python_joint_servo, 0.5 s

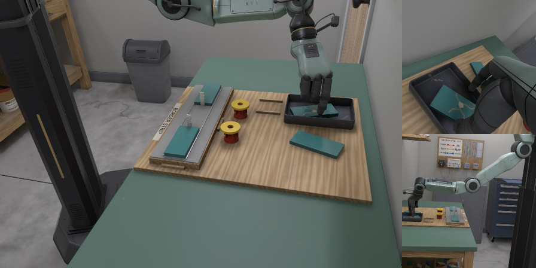R joints 22 45 49 -33 -81 74, 711 -369 61, 4 2 -100, -7 -100 -2, 44, tips 20 13 149, 19 100 150, 8 53 83, -13 49 74. Torso joints 688. Camera 328 -1161 555, 6 82 -57, 99 -13 -7
arm.servo_j([0.387, 0.794, 0.849, -0.584, -1.416, 1.288])
arm.gripper.move(0.044)
arm.move_thumb(0.020, 0.013, 0.149)
arm.move_index(0.019, 0.100, 0.150)
arm.move_middle(0.008, 0.053, 0.083)
arm.move_ring(-0.013, 0.049, 0.074)
torso.move(0.688)

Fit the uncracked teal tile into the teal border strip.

arm.servo_j([0.417, 0.756, 0.990, -0.523, -1.397, 0.934])
arm.gripper.move(0.043)
arm.move_thumb(0.019, 0.014, 0.149)
arm.move_index(0.019, 0.099, 0.150)
arm.move_middle(0.008, 0.053, 0.089)
arm.move_ring(-0.013, 0.048, 0.079)
